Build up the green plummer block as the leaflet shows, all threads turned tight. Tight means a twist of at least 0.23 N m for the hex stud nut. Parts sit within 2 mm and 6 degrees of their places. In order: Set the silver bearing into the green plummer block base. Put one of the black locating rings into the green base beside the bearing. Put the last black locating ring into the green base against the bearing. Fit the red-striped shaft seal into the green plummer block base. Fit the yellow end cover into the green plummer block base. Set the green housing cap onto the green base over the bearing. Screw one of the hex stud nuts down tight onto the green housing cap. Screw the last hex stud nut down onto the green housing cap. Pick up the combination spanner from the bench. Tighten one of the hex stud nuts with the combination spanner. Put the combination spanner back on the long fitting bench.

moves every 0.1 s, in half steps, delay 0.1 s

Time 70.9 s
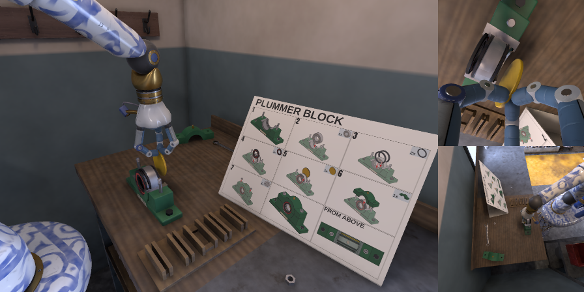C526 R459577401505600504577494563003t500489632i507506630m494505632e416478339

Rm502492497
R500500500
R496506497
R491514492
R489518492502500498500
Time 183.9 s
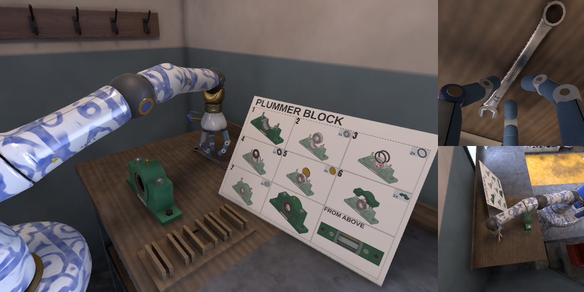C526 R495600452500600500574500568038t500473649i523513649m477513648e453534382

Rt500454497i543525497m458525497
Rt500468494i530517494m471517494
Rt500485495
hold
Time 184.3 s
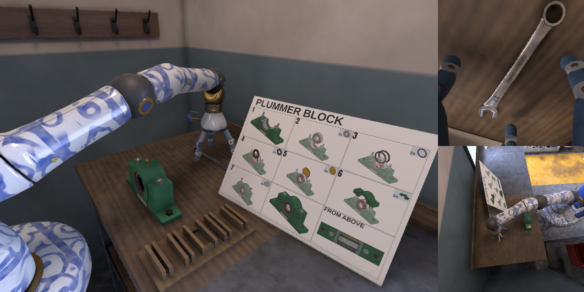C526 R495600452500600500574500568141t500421648i568539648m433539648e453534382

hold
hold
R500500502500502500500t500506500i498499499m502499499
R499500504t500513501i493496500m507496500
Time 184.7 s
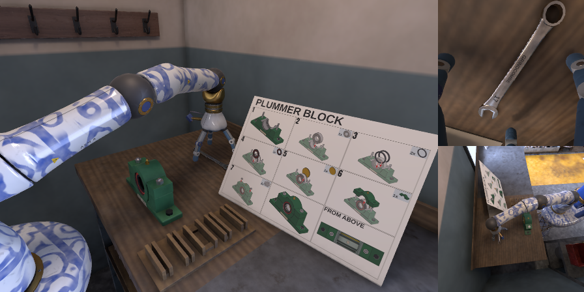C526 R495600452500600500574500567142t500418646i571540647m430541647e453534382

R499500504500502500500t500512500i490495500m510494500
Rt500509500i490495500m510494500
Rt500506500i491495500m509494500
Rt500504500i491495500m510494500
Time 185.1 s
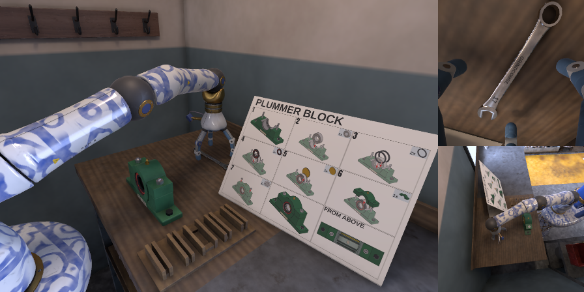C526 R495600452500600500575500567119t500433647i559534647m442534647e452535383

Rt500504500i491495500m510494500
Rt500506500i491495500m510495500
Rt500507500i491495500m510494500
Rt500508500i491494500m510494500
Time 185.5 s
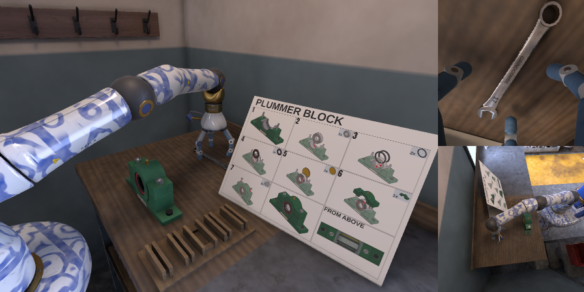C526 R495600452500600500575500566098t500440647i548528647m453527647e452535383

Rt500508499i490494498m510494495
Rt500508499i490494494m510494491
Rt500508500i490494490m511494487
Rt500510498i489494488m510494491
